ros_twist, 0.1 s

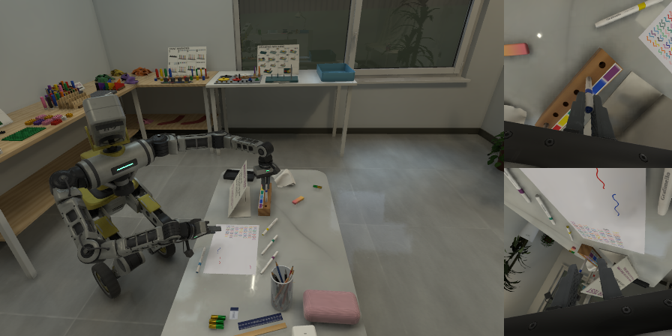R 508 124 111, 14 86 -49, -77 -22 -60, 28. L 499 487 132, -1 1 -100, -47 -88 0, 10. Base. Camera 1241 -480 919, -57 66 -49, 77 63 -4

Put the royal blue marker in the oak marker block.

right_twist: {linear: {x: 0.000, y: 0.000, z: 0.000}, angular: {x: 0.00, y: 0.00, z: 0.00}}
right_gripper: {position: 0.028}
left_twist: {linear: {x: -0.003, y: -0.001, z: -0.028}, angular: {x: 0.00, y: 0.00, z: 0.00}}
left_gripper: {position: 0.000}
cmd_vel: {linear: {x: 0.000, y: 0.000}, angular: {z: 0.00}}
